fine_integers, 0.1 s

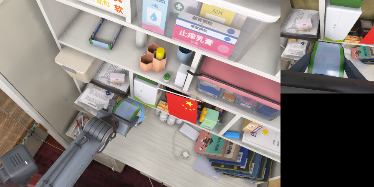R 299 438 1356, 31 53 -79, 86 -52 -1, 95. Camera 328 41 2314, 4 46 -89, 100 -7 1
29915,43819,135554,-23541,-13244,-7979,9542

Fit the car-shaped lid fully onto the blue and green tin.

30899,43228,140897,-23711,-13258,-7934,8556
